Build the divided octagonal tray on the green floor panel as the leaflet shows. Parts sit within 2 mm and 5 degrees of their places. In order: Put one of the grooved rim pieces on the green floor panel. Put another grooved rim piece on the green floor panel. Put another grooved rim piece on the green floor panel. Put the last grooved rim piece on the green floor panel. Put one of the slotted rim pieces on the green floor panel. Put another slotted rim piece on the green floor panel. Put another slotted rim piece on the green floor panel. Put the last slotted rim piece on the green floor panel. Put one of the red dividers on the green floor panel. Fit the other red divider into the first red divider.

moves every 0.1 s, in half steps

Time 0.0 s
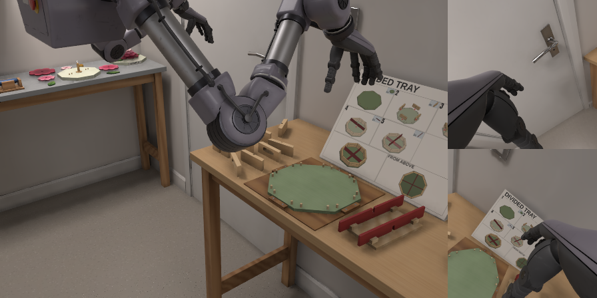C525 R572571494500600500581500559096t515488623i526605624m505606625r484606622l460602603e507572435 L474581671500600500419500441096t515512623i526395624m505394625r484394622l460398603e404569605

hold
hold
Lr501511501l501502501
Lr504542494l505524507
Lr505563467l511553495
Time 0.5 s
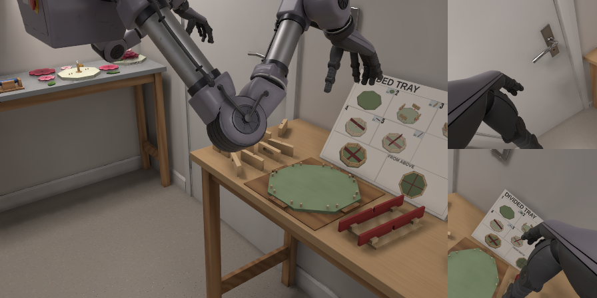C525 R572571494500600500581500559096t515488623i526605624m505606625r484606622l460602603e507572435 L474581671500600500419500441096t515512623i526395624m505394625r487424620l464414609e404569605

Lr503549447l512559467
Lr501521458l507537454
Lr500503480l501509467
Lr500501493l499498485
